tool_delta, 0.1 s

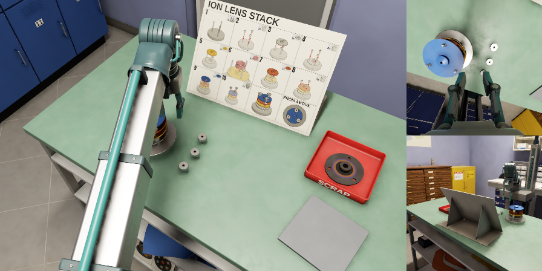R -104 677 620, 0 100 0, 99 0 -15, 36. Camera 845, -2 78 62, 100 3 0

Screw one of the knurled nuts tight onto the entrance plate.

R485550537500500474500
